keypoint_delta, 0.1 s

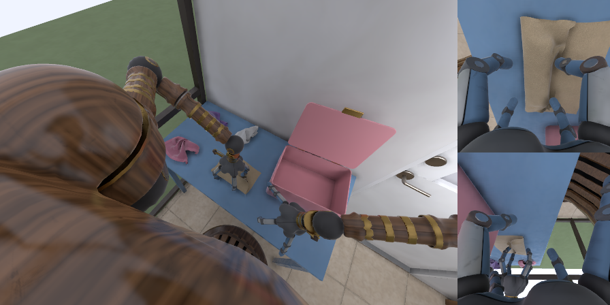R 199 787 145, -34 91 25, -93 -29 -21, 100, tips 0 -59 179, 146 0 157, 0 60 179, -145 0 159. L 9 853 374, -5 100 -7, -18 6 98, 120, tips 0 70 179, 70 0 179, 0 -69 179, -69 0 179. Base. Head 35 58. Camera 1685, 0 85 53, 100 0 0

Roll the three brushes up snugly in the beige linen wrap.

R500500500496499499504501501t500500500i500500500m500500500r497500497 L504501505492505482491493492t500500500i500500500m500500500r500500500 B500500500 E499500
